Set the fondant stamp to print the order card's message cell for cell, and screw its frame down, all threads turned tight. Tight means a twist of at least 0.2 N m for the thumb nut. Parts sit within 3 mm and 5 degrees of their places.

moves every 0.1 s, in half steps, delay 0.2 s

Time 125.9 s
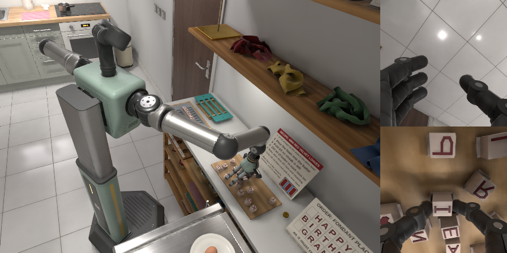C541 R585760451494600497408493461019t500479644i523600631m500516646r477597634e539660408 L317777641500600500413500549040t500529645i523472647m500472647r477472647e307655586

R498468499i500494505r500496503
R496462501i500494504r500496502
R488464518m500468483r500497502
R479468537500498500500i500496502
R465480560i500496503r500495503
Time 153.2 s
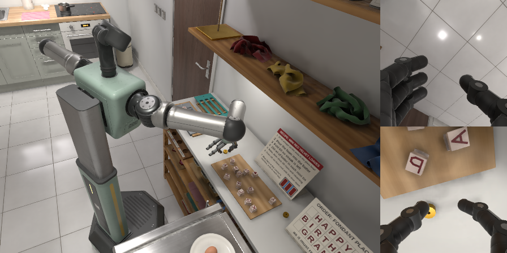C541 R564751488495600499404494472035t500472645i523602629m500526646r477602629e546654424 L317777641500600500413500549040t500529645i523472647m500472647r477472647e307655586

R539504426498504501500
R529510448500504500500
R517514470
R506510486
hold
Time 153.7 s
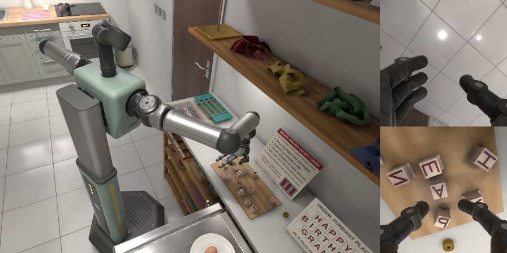C541 R576753469493600499403493477035t500472645i523602629m500526646r477602629e541657412 L317777641500600500413500549040t500529645i523472647m500472647r477472647e307655586

hold
hold
hold
R500510500t500502500m500499500
R500520500500498500500m500497499
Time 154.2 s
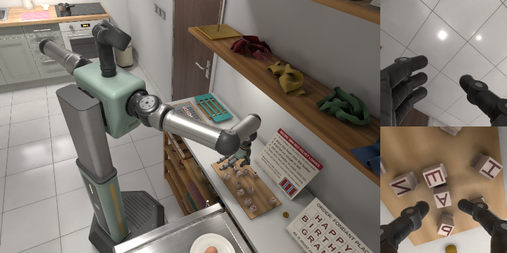C541 R577754467494600499403494477035t500472645i523602629m500526646r477602629e541658412 L317777641500600500413500549040t500529645i523472647m500472647r477472647e307655586

R498524499t500510497i500498502m500486496r500497503
R498522499500498500500t500502500i500500499m500498500r500501500
R499514498t500504500m500498501
R499506498t500502501m500500502r500501499
R499502498t500503501
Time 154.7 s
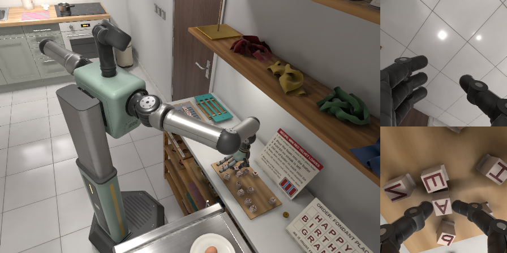C541 R576759467494600499403493476024t500477644i523601631m500519645r477603629e542658413 L317777641500600500413500549040t500529645i523472647m500472647r477472647e307655586

Rt500504500m500496500
Rt500502499m500497499
R499498498t500509497i500502498m500486495r500499500
R499490498t500517493i500499500m500474488r500497502
R499478498t500523489i500497503m500467482r500495504
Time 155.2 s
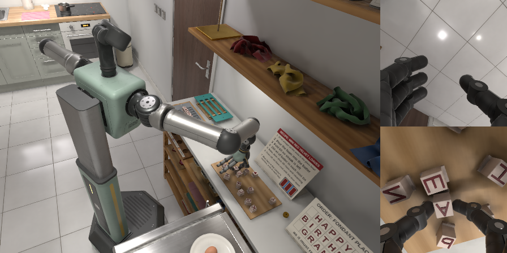C541 R576760467494600499403494476020t500480645i523598633m500518646r477601631e542658414 L317777641500600500413500549040t500529645i523472647m500472647r477472647e307655586

R499466498i500496503r500495504
R496462501500502500500t500522490i500496503m500469483r500496503
R490462517500508500500i500496503r500497502
R482468538500516500500i500495503
R470482564500524500500i500497502r500499501
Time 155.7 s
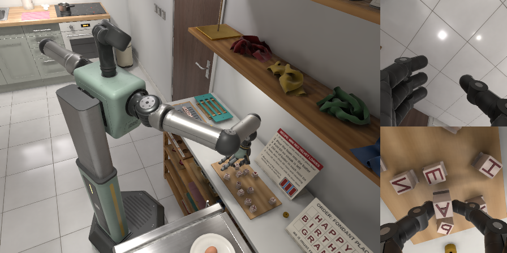C541 R576753468494600499403494477015t500482644i523592638m500515645r477591639e541658412 L317777641500600500413500549040t500529645i523472647m500472647r477472647e307655586

R459494584500532500500
R455498592500534500500i500497502
R456498594501536502500e526480563
R455498592501538502500t500521491i500498501
R458496593502538499500
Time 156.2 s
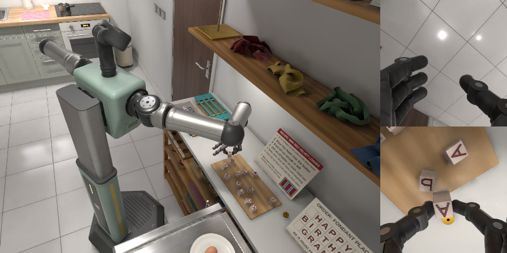C541 R567750488495600500400495503015t500482644i523588641m500515645r477589640e545655422 L317777642500600500413500549040t500529645i523472647m500472647r477472647e307655586

R457498591502536499500
R456498594501536502500i500498501
R456500594501538502500e512490588
R456500594502538499500
R457498589502536499500t500520491i500498501m500470484
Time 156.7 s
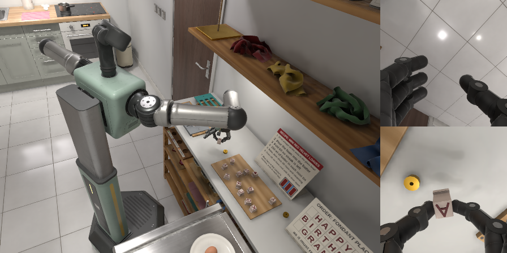C541 R554750516495600502409495541015t500482644i523585642m500515645r477589640e552651447 L317777641500600500413500549040t500529645i523472647m500472647r477472647e307655586

R457498589501536502500
R457498591501538502500
R455498592500538500500i500498501
R457498591500536500500
R457498591502536499500e478504591
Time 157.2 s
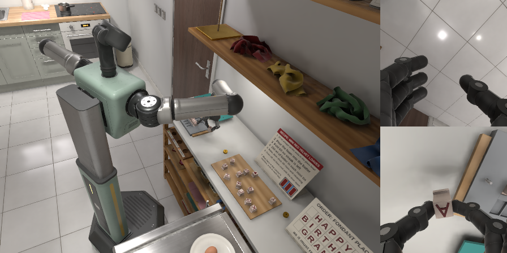C541 R543749539496600503426495567015t500482644i523583643m500515645r477589640e551652466 L317777642500600500413500549040t500529645i523472647m500472647r477472647e307655586

R458500587502536499500e475504586
R456498587500536500500e467508590
R459500584501534502500e459502591
R465504574500530500500
R475506553502522499500
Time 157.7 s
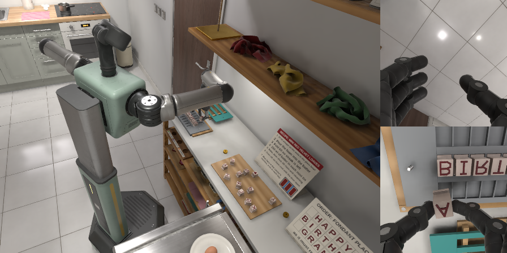C541 R531750565498600504453496588015t500482644i523582644m500515645r477589640e545654490 L317777641500600500413500549040t500529645i523472647m500472647r477472647e307655586

R483510530502514499500
R494506510
hold
hold
hold
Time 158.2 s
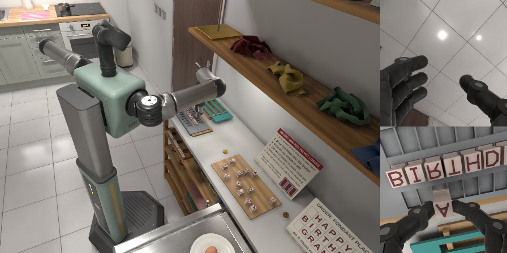C541 R527752575499600504466496594015t500482644i523582644m500515645r477589640e538655503 L317777642500600500413500549040t500529645i523472647m500472647r477472647e307655585

R505506496504494507500
R509514495508490512500
R509518493509492516500
R507518494511496516500
R505518495507498510500
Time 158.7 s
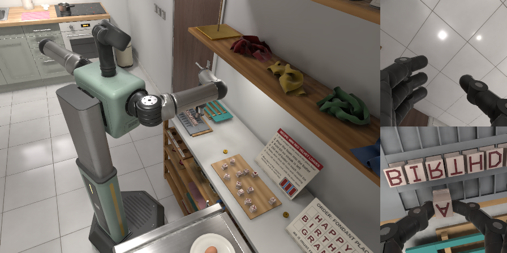C541 R527754575493599507462490592015t500482644i523582644m500515645r477589640e540657501 L317777642500600500413500549040t500529645i523472647m500472647r477472647e307655585

R501516496504500505500
R501508498
R505502496500500500500
R503502497496500495500
R499504498495500489500t500515494i500499500m500477489
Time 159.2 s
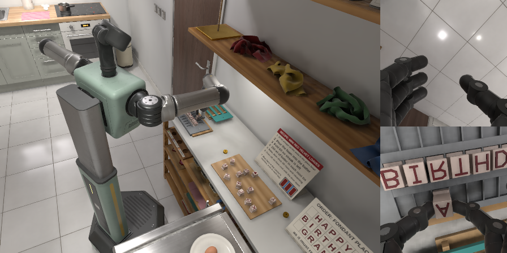C541 R528758575485598511462484591015t500482644i523582644m500515645r477589640e542661497 L317777642500600500413500549040t500529645i523472647m500472647r477472647e307655585

R496506499491500484500t500505498m500492497
R494508500489500482500t500499500i500501500m500500501
R496506501492500488500i500501500m500501500
Rt500499500
R501496498t500499500m500500499
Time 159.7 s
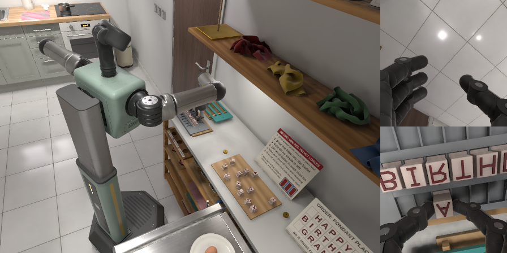C541 R528759575497600504461495592018t500481644i523582644m500517646r477589640e538660503 L317777642500600500413500549040t500529645i523472647m500472647r477472647e307655585

R503492497t500497500m500502500
Rt500496500m500503500
hold
Rt500498500i500506497m500503500r500504497
Ri500511493r500507495
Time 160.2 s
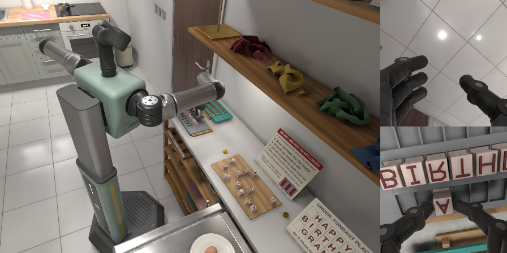C541 R528759575498600504461496592024t500478644i523582644m500520646r477589640e538660504 L317777641500600500413500549040t500529645i523472647m500472647r477472647e307655585

Rt500499501i500514490m500502501r500510492
R499492496i500509493
R499482496t500499501i500508494
R501474498t500499500m500501500r500504497
R500470494t500498500i500506495m500501500r500503497
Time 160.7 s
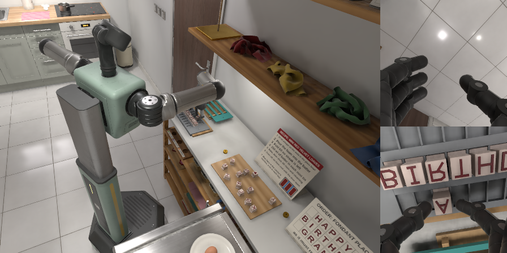C541 R528758575498600504461496592029t500476645i523592638m500523647r477596635e538659504 L317777642500600500413500549040t500529645i523472647m500472647r477472647e307655585

R506474476500496500500t500497500m500503500r500504497e512478482
R512482453500492500500i500504497r500506494
R520490426500488500500r500507494
R527494405502484499500i500505496r500504496
R531498396502482499500r500504496
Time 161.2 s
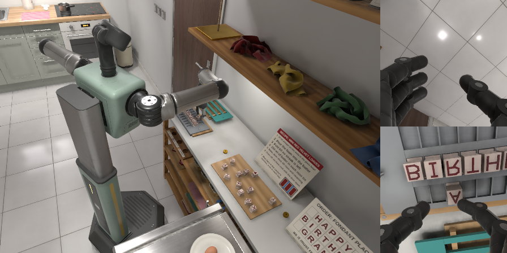C541 R530752569498600504457496590035t500473645i523596635m500526647r477598633e541655499 L317777642500600500413500549040t500529645i523472647m500472647r477472647e307655585

R530498394500482500500i500504496r500502498e530492408
R530498392498482501500i500503497e524488408
R530500392500482500500i500503497
R530500394500482500500i500503498
R530500392500482500500
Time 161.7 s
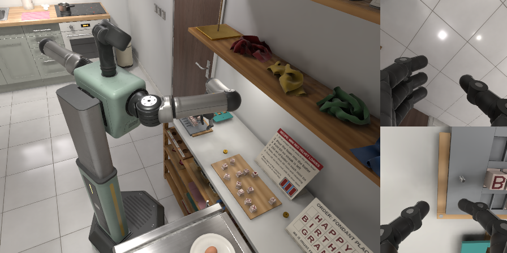C541 R538751541497600504442495582035t500473645i523599632m500526647r477603629e550652473 L317777641500600500413500549040t500529645i523472647m500472647r477472647e307654586

R532498391500482500500i500503497
R532500391498482501500
R532500391498480501500i500501499
R528498394500482500500
R530498392500482500500
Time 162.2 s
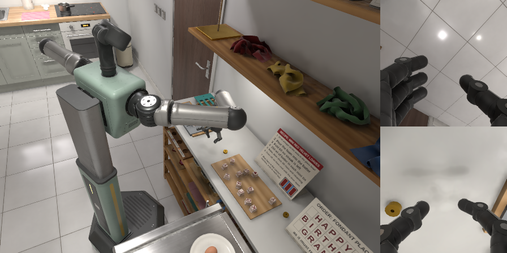C541 R546751512496600504429494570036t500473645i523602629m500526647r477603629e551653443 L317777641500600500413500549040t500529645i523472647m500472647r477472647e307655586

R530500392500482500500
R530500392498482499500
R530500394498482499500
R532500391500482500500
R530500392500482500500
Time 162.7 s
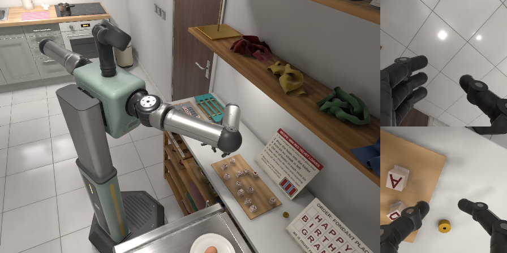C541 R554751483495600503418494557036t500473645i523603629m500526647r477603629e543657415 L317777641500600500413500549040t500529645i523472647m500472647r477472647e307655586

R527502399500482500500e452522441
R524504410498484499500e460516453
R517508435498490499500e472504468
R510514462500494500500
R503510482500496500500
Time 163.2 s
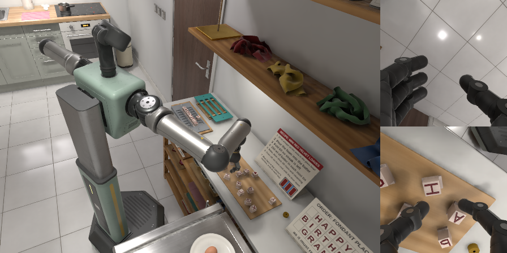C541 R562752458495600503410494543036t500473645i523603629m500526647r477603629e529663397 L317777641500600500413500549040t500529645i523472647m500472647r477472647e307655586

hold
hold
R499500498
R499502498t500502500m500498500
R500512500500498500500t500504499i500499501m500494498r500499501
R500520500500494500500t500501500i500501500m500498500
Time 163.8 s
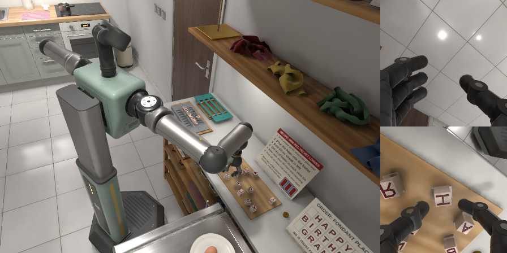C541 R563754454494600503409494541036t500473645i523603629m500526647r477603629e527663394 L317777641500600500413500549040t500529645i523472647m500472647r477472647e307655586

R500524500
R500522500500498500500t500501500m500500501
R498514499t500505500m500495500
R499506498r500501499
R499502498m500494500
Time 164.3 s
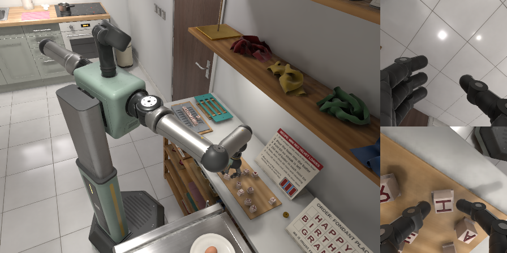C541 R563759455494600502408494539031t500474645i523603629m500524647r477602630e529662396 L317777641500600500413500549040t500529645i523472647m500472647r477472647e307655586

Rt500504500i500501499
Rt500506498i500499500m500490496r500498501
R499498498t500515495i500497502m500478490r500494505
R499490498t500520491i500494505m500469484r500494505
R499478498t500519492i500494505m500473487r500494505
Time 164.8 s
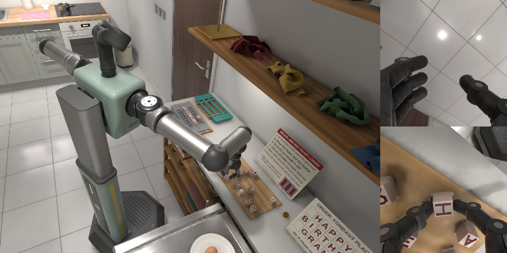C541 R563760455494600502408494539020t500480645i523600631m500517646r477601630e529662396 L317777641500600500413500549040t500529645i523472647m500472647r477472647e307655586

R498468499i500495504r500494505
R496462501i500496503m500474488r500493505
R493464519500496500500r500493504
R489470541500490500500t500517493r500493504
R482480568500484500500i500498501m500475488r500493504
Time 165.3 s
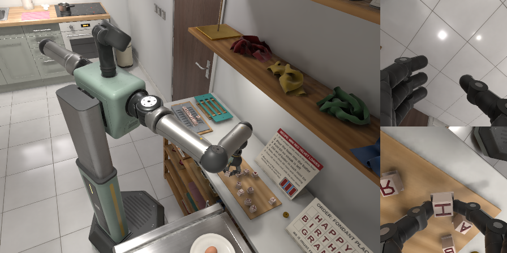C541 R562753455494600502408494539018t500481644i523591639m500516646r477592637e528662395 L317777641500600500413500549040t500529645i523472647m500472647r477472647e307655586

R476492590500480500500r500493504
R472498599498480501500m500475489r500493504
R472500597500480500500i500497502r500493503
R472498597500478500500e546486583
R470498600501478502500e547480591
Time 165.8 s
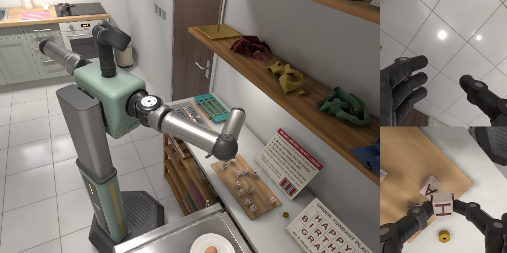C541 R557749477494600500403494523018t500481644i523588640m500516646r477582643e538660408 L317777642500600500413500549040t500529645i523472647m500472647r477472647e307655586

R470498600502478501500
R472500599502478499500i500501499m500476489r500500501e532478599
R472500597500478500500e527476609
R472498599500478500500t500516494i500501499
R472498597502478499500i500498501r500499500
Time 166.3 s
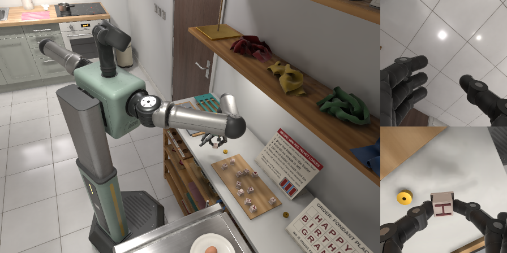C541 R549750504494600499400494502018t500481644i523586642m500516646r477579645e549655432 L317777641500600500413500549040t500529645i523472647m500472647r477472647e307655586

R471498596502478499500i500496502e503478607
R472498597500478500500m500477490e497476613
R472498599500478500500e490486611
R471500596502480499500i500497501e482496605
R472498597502480499500
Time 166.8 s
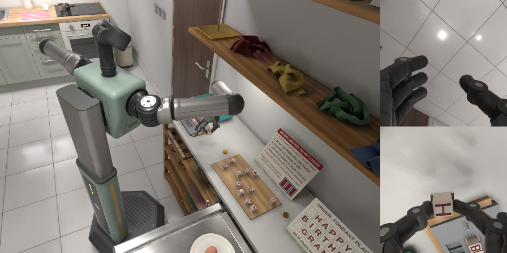C541 R541749532495600497402494481018t500481644i523583643m500516646r477577645e552650463 L317777641500600500413500549040t500529645i523472647m500472647r477472647e307655586

R473498595502478499500i500497501
R471500596502478499500i500497501
R475500588500480500500
R478502575500482500500
R484508552502488499500
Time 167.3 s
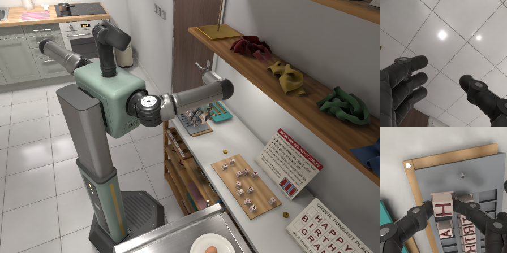C541 R533750559495600497408494462018t500481644i523579644m500516646r477578645e545649490 L317777642500600500413500549040t500529645i523472647m500472647r477472647e307655586

R490510532502494499500
R497506511
R500502500502498499500
hold
hold
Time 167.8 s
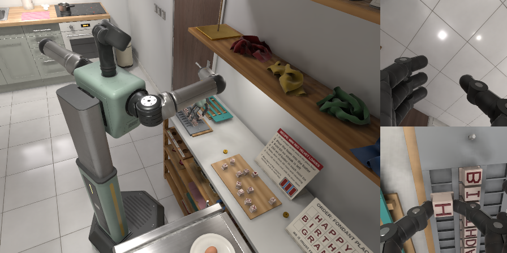C541 R530752570496600496411495455018t500481644i523578645m500516646r477578645e537651504 L317777642500600500413500549040t500529645i523472647m500472647r477472647e307655585

R499504496504500507500
R500512494508502512500
R504518491510502514500
R507516494510500514500
R503516495
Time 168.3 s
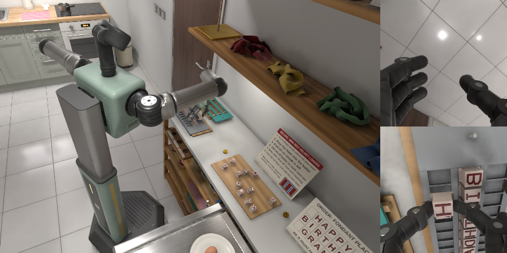C541 R530754569490600500411491455018t500481644i523578645m500516646r477578645e539653501 L317777642500600500413500549040t500529645i523472647m500472647r477472647e307655585

R501512498
R501506498
R503502497
R503504495497500497500
R499504496495500491500t500512496m500483494
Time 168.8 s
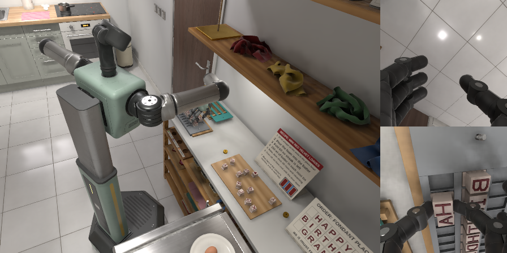C541 R531757569485599503412488454018t500481644i523578645m500516646r477578645e541656498 L317777642500600500413500549040t500529645i523472647m500472647r477472647e307655586

R496508499491500484500t500504499m500494498
R494510500488500480500t500499500m500499500
R496508499492500488500m500500499
Rt500499500
R501498496t500499500m500501500
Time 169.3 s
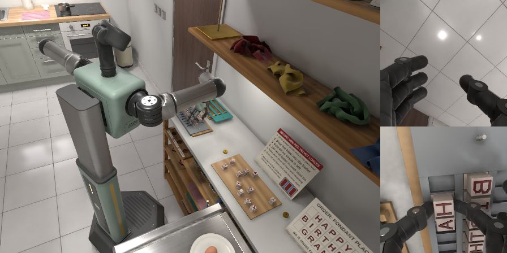C541 R530759570497600497411495454020t500480645i523578645m500517646r477578645e538656504 L317777642500600500413500549040t500529645i523472647m500472647r477472647e307655586

R501496496t500497499m500504500e495492505
R501496498t500495499m500506500
Rm500506500
Rt500499500
Rm500504501
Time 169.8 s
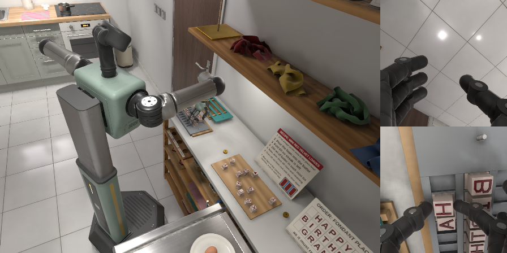C541 R531758570497600496411496455027t500476644i523578645m500520645r477578645e537654505 L317777641500600500413500549040t500529645i523472647m500472647r477472647e307655585

Rm500504501
R499498496
R499490496
R499482496m500504501
R499474498i500502499m500502501r500502499
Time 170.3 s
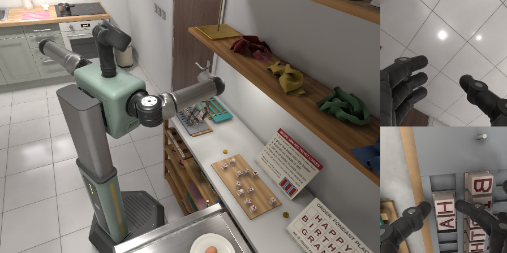C541 R531758570497600496411496455029t500476644i523578645m500522646r477578645e537654505 L317777642500600500413500549040t500529645i523472647m500472647r477472647e307655585

R502470493500504500500t500498500i500512494m500502500r500512494
R511474474500518500500t500497501i500517491m500501500r500517491
R523482450500534500500
R537492425500552500500i500512491r500513491
R543496411501564502500r500508493
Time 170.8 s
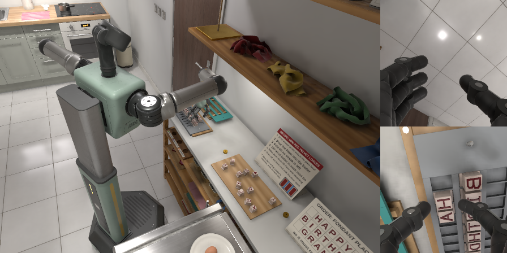C541 R532752566497600496407496463034t500474644i523591638m500526646r477590639e539651502 L317777642500600500413500549040t500529645i523472647m500472647r477472647e307655585

R547498401501568502500i500507494r500506495
R547498403501568502500r500504496e532506401
R544500404501568502500e523504404
R546500404501570502500
R545500402500570500500r500503498
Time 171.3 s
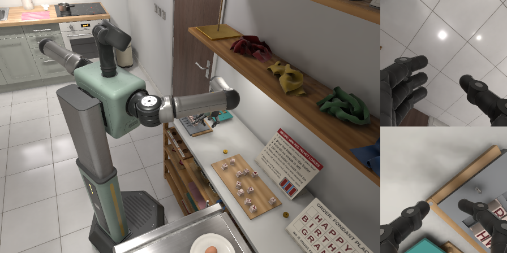C541 R544751542495600500403495523035t500473645i523601631m500526646r477599632e550653476 L317777641500600500413500549040t500529645i523472647m500472647r477472647e307655585

R546498400500570500500
R547498401500570500500r500504496
R545498402501570502500
R546500404500568500500
R545500402500570500500r500501499
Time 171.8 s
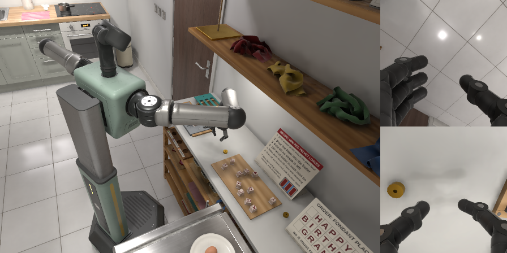C541 R556751517496600503438495578035t500473645i523603629m500526646r477601630e552656447 L317777641500600500413500549040t500529645i523472647m500472647r477472647e307655586

R545500402502570499500
R542500405502566499500
R541502409500564500500
R538506421500556500500
R525512447499538498500
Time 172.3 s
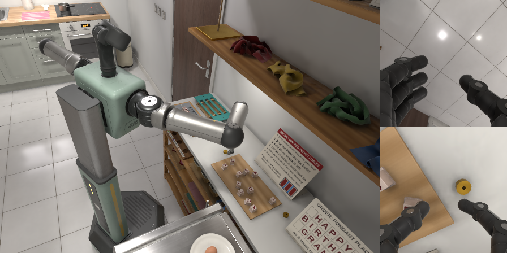C541 R568751491499600506498494600035t500473645i523603629m500526646r477603629e546659422 L317777641500600500413500549040t500529645i523472647m500472647r477472647e307655586

R513516471499522498500
R505510488
hold
hold
hold
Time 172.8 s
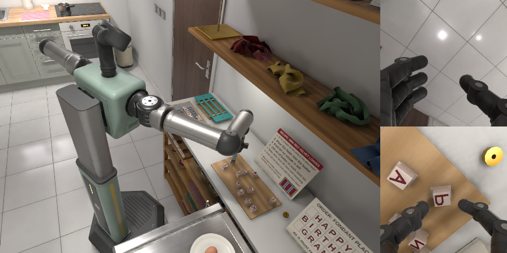C541 R574754481502600506523494597035t500473645i523603629m500526646r477603629e542660414 L317777641500600500413500549040t500529645i523472647m500472647r477472647e307655586

hold
R499510498498498501500t500501500m500498500
R499522496498494501500t500504499m500495499r500499501
R499524496t500501500m500499500r500500501
R499522498t500503499m500496499
R499514498t500510497i500498502m500486496r500496504
